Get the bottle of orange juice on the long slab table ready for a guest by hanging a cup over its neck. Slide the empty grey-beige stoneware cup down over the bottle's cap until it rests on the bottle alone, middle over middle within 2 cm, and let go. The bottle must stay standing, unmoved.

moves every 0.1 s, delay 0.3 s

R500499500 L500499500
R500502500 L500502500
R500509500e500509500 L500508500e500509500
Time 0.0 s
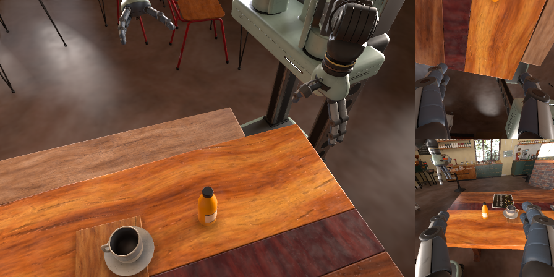C552 R456618446539522411408501460126t500425646i512574647m488574647e456606509 L567629372500600500454500589126t500575645i512426647m488426647e574578393

R500518500e500519500 L500518501e500519500
R500527500e500527500 L500526501e500527501
R500530501e500530500 L500530501e500530501
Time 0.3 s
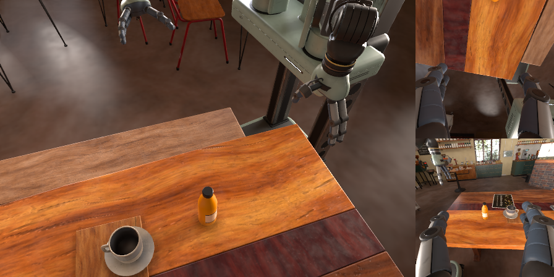C552 R456618446539522411408501460126t500425646i512574647m488574647e456606509 L567629372500600500454500589126t500575645i512426647m488426647e574578393

R500528501e500528500 L499528500e500528500
R500525501e500525500 L499525500e500526500
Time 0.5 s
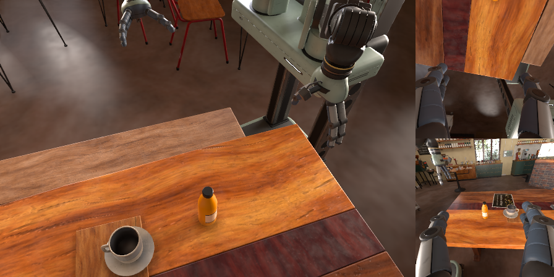C552 R456621446539522411408501460126t500425646i512574647m488574647e456609509 L567631372500600500454500589126t500575645i512426647m488426647e574581393

R500524500e500525500 L500524500e500525500
R500522500e500523500 L500522500e500524500
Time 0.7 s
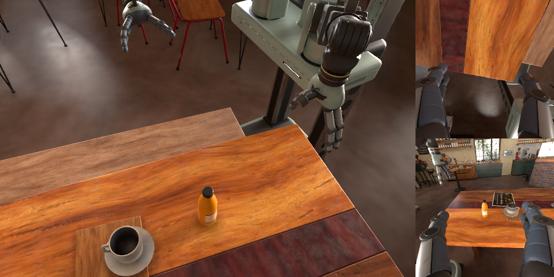C552 R457626446539522411408501460126t500425646i512574647m488574647e456614509 L567637372500600500454500589126t500575645i512426647m488426647e574586393

R499515500 L500515500
hold
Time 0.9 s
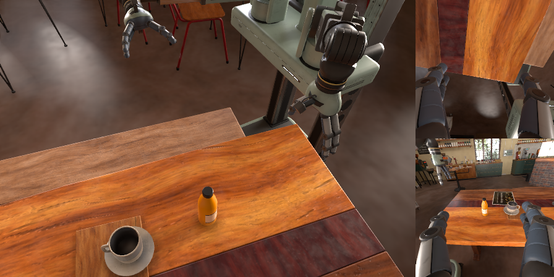C552 R457631446539522411408501460126t500425646i512574647m488574647e456619509 L567641372500600500454500589126t500575645i512426647m488426647e574590393

hold
hold
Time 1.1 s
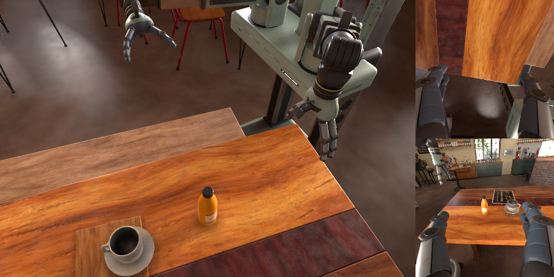C552 R457635446539522411408501460126t500425646i512574647m488574647e456623509 L567645372500600500454500589126t500575645i512426647m488426647e574594393

L492501500499501503500
L481501499498501507500
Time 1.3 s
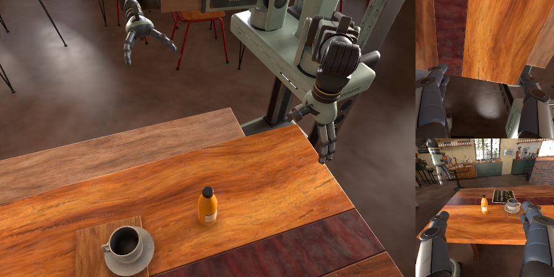C552 R456636446539522411408501460126t500425646i512574647m488574647e456625509 L567647372500600500454500589126t500575645i512426647m488426647e574596393

L466504496496502512500
L454508492494502516500
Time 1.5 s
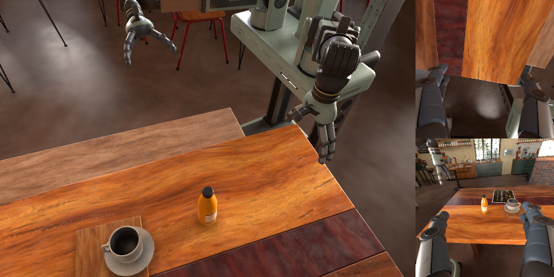C552 R456637446539522411408501460126t500425646i512574647m488574647e456625509 L567647372500600500454500589126t500575645i512426647m488426647e574596393

R500499500 L442511490492502519500
L433514489490502521500
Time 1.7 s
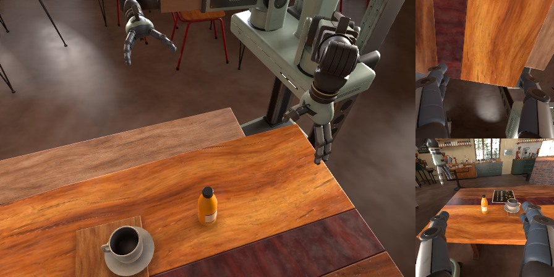C552 R456637446539522411408501460126t500425646i512574647m488574647e456625509 L563648371495600499455499589126t500575645i512426647m488426647e574597393

L427515488489502523500
L425516489490503524500
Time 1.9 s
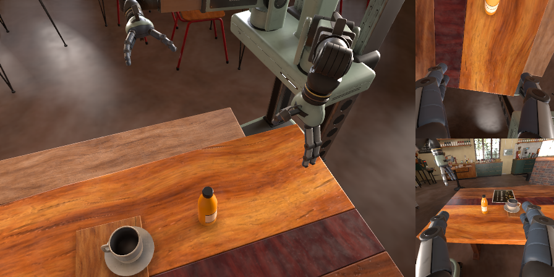C552 R456637446539522411408501460126t500425646i512574647m488574647e456625509 L555649370486599495456498590126t500575645i512426647m488426647e572598394

L424516489491504526500
L424516490492505528500
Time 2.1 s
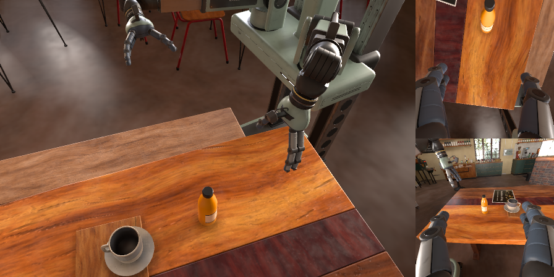C552 R456637446539522411408501460126t500425646i512574647m488574647e456625509 L543652367475596490457498590126t500575645i512426647m488426647e569601395

L424516490492505529500
L424516490491504529500
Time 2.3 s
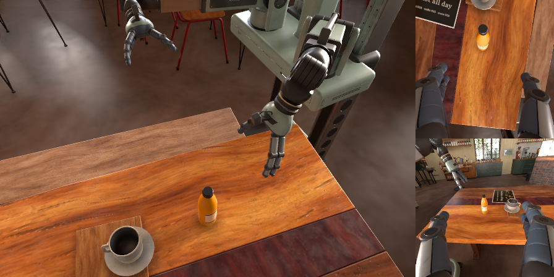C552 R456637446539522411408501460126t500425646i512574647m488574647e456625509 L530654365462591485459498591126t500575645i512426647m488426647e565605396

L424516490490502529500
L424517490489500528500
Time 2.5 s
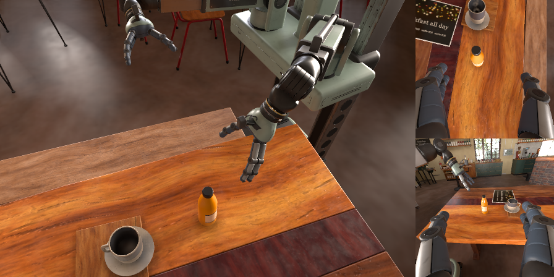C552 R456637446539522411408501460126t500425646i512574647m488574647e456625509 L517657363447583483463496593126t500575645i512426647m488426647e561611395

L425520490488497526500
L426524490487493524500
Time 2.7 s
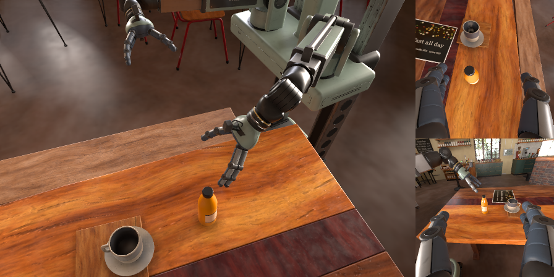C552 R456637446539522411408501460126t500425646i512574647m488574647e456625509 L504660361434573480466494594126t500575645i512426647m488426647e558617395

L429532491486487520500
L433540492486482517500
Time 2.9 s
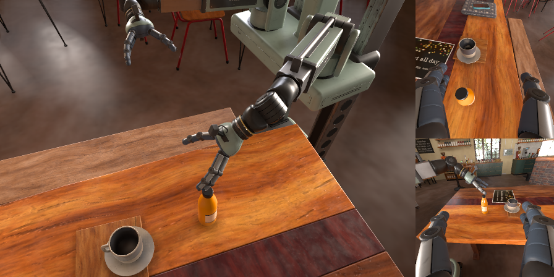C552 R456637446539522411408501460126t500425646i512574647m488574647e456625509 L490662360423560476467495594126t500575645i512426647m488426647e552625395

L442550491486477513500
L453557489487473511500
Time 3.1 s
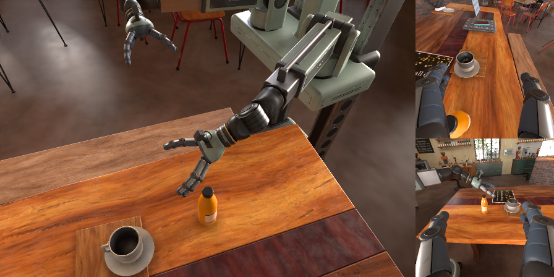C552 R456637446539522411408501460126t500425646i512574647m488574647e456625509 L478666357417547469464497593126t500575645i512426647m488426647e545634396

L469560485490472509500
L485559482492473508500
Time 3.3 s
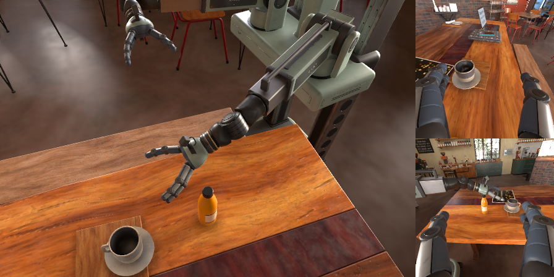C552 R456637446539522411408501460126t500425646i512574647m488574647e456625509 L466673356417536457454500589126t500575645i512426647m488426647e536644399

L497552480495477507500
L504544480497482506500
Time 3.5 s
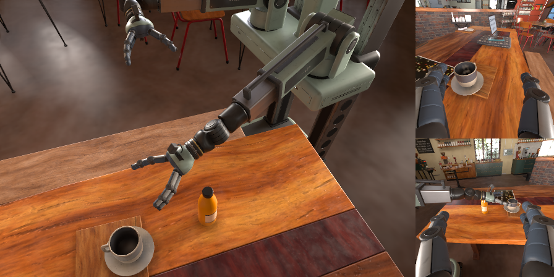C552 R456637446539522411408501460126t500425646i512574647m488574647e456625509 L459682353423528442441503580126t500575645i512426647m488426647e526656403

L506533482499487504500
L505524486500492503500
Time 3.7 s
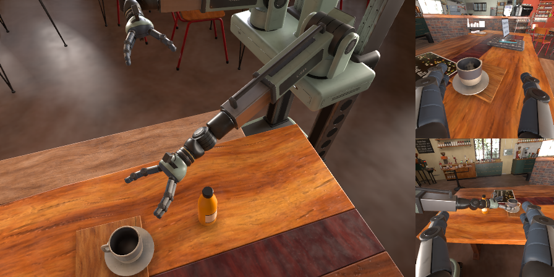C552 R456637446539522411408501460126t500425646i512574647m488574647e456625509 L456692349432522430429503570126t500575645i512426647m488426647e518668406

L503514491500495501500
hold
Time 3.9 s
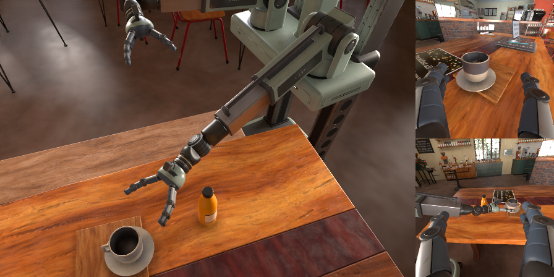C552 R456637446539522411408501460126t500425646i512574647m488574647e456625509 L457699346439518423422502563126t500575645i512426647m488426647e514677407

L501501499500499500500
hold
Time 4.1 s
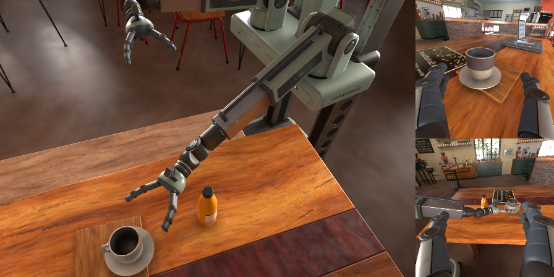C552 R456637446539522411408501460126t500425646i512574647m488574647e456625509 L458703343442517421419500559126t500575645i512426647m488426647e512682406

hold
hold
